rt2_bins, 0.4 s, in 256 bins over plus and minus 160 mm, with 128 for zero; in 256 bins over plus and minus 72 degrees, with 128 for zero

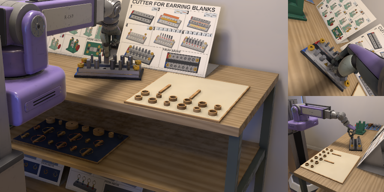R 655 77 103, -4 -3 -100, 85 52 -5, 2, tips 15 36 122, 24 55 121, 7 51 123, -8 29 66, -17 31 59. Base. Camera -864 -854 626, 83 42 -37, 45 -89 1

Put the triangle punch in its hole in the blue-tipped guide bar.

0 131 134 120 128 128 126 255 128 127 129 128 128 128 128 127 127 128 128 128 128 128 128 128 128 128
